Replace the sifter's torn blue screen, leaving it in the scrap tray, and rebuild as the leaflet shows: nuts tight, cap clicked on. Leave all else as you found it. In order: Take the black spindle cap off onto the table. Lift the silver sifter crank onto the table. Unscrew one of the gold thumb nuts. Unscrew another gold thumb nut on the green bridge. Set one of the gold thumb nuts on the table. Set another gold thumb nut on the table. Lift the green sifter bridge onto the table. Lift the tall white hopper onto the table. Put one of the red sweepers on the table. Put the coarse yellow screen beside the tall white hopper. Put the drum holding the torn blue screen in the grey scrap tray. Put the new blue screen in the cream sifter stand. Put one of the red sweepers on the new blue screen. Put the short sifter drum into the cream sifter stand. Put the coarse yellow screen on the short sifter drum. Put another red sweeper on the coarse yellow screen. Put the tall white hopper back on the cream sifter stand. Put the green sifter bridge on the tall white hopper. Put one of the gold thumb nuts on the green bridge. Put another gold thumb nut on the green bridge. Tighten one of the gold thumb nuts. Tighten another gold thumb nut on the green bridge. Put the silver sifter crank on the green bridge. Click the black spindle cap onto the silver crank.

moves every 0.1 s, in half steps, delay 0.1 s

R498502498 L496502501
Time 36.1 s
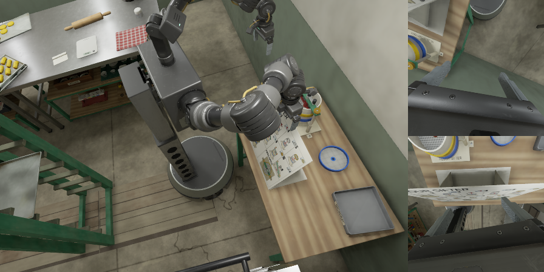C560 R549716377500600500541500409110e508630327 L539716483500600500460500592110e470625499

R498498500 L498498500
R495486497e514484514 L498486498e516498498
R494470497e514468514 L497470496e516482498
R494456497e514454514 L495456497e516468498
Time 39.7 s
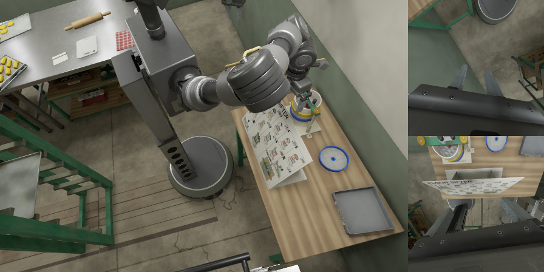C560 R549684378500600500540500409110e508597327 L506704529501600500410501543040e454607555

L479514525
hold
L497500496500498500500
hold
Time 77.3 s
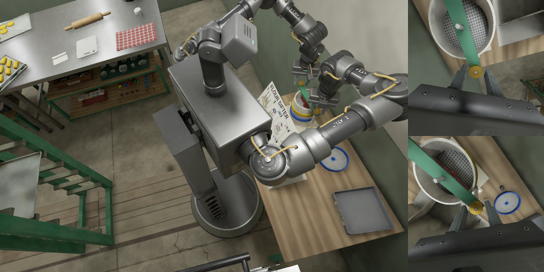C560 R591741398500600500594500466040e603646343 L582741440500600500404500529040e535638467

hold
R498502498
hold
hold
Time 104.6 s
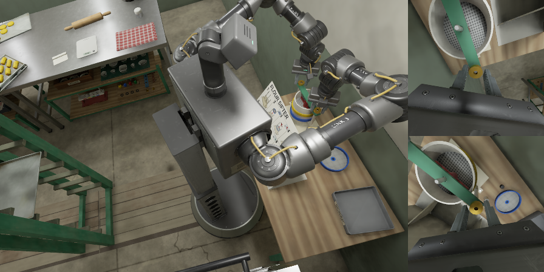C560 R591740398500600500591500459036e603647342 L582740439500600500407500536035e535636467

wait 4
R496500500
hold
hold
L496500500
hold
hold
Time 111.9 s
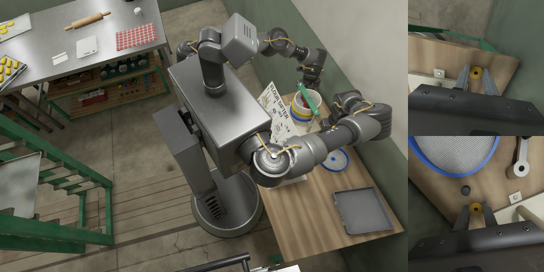C560 R614789391500600500400500503029e603678344 L598789457500600501597500522028e543686454

hold
R498504498500500500511 L490500501498500500511
hold
hold
L492500499
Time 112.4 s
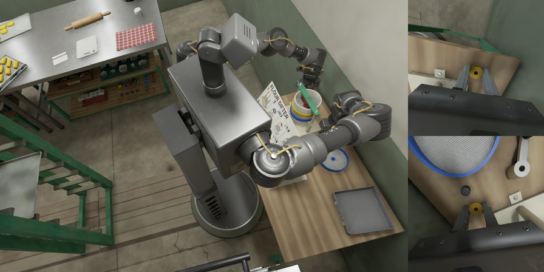C560 R615789391500600500400500503037e603679344 L598789457500600500597500522035e543686455

R496494498 L492496499
R496472498 L490482497
R496444498 L488464501e500488504
R498412498 L481448514e494474527
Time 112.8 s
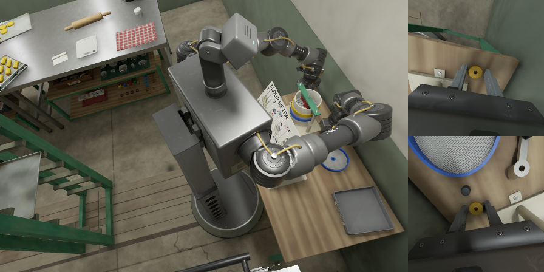C560 R614788391500600500400500503040e603677343 L598788457500600500598500522039e543685455

R496390498 L472438530500500500496
R496380498 L462428549
R496384498 L455420562
R494402498500502502500 L449418566500498500500
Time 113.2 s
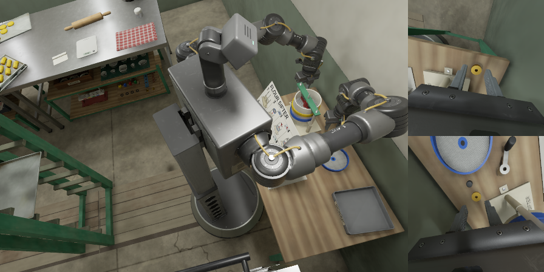C560 R615768391501600500400501503040e606663339 L595776462500600500598500522036e539676467

R492424501500508502500 L451426564
R485442509500526500500 L458444553
R477452518498546500500 L469464541
R472462522498564500500e488490529 L482484521
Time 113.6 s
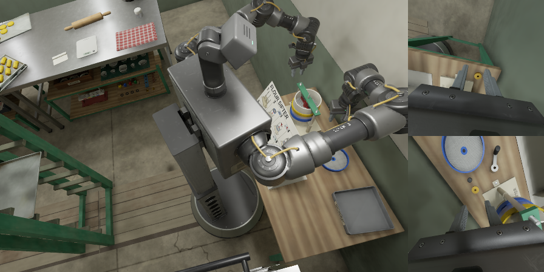C560 R613751392500600501401500510040e607652336 L587762474501600500597499523035e529665482

R470466524500574500500
R472470522500576500500
R473472518500578502500
R473474516500580500500e490494523
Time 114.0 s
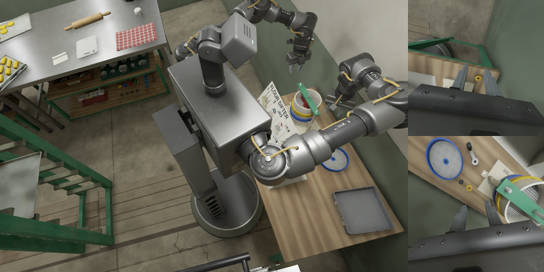C560 R608744397500600500416500554040e605649339 L585760478500600500597500523035e527663484

R473476518500580500500e486488529
R473478520500578500500e486486527
R475478518500578500500e486484525
R475480518500578500500e486488525 L494502498
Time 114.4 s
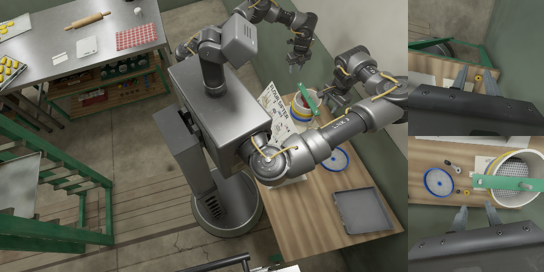C560 R604739400500600500456500590040e603647342 L585759477500600500597500523035e527663484

R475480518500578500500e482482529
R473482516500578502500e484492529
R473480518500580500500e484492529
R473484518500580500500e484494529
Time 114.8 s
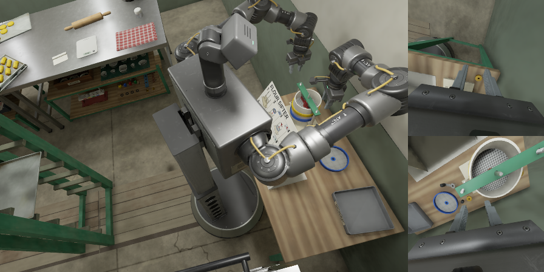C560 R600735404500600500507499600040e601643346 L585760477500600500597500523035e527663484

R471484520500578500500e482494531
R470488522500576500500e480492532
R470490522500574500500e482500531
R472494522500568500500e484504529
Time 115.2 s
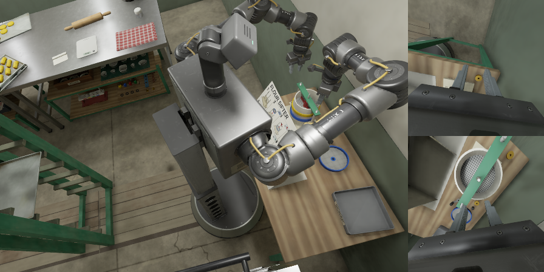C560 R595731408500600500557500582040e598640350 L585760477500600500597500523035e527663484

R471500520500560502500e484506529
R475508516500550500500e484504527
R479514514500544500500e488516527
R481528512500546500500e494534525
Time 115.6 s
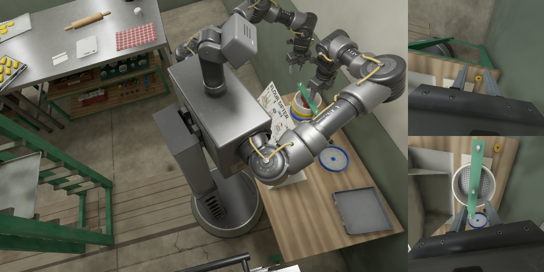C560 R590731413500600500586500552040e595639354 L585760477500600500597500523035e527663484

R485542509500546500500e498546522
R490552505500534500500e499548518
R494554500500518500500e501546514
R496540498e499534512
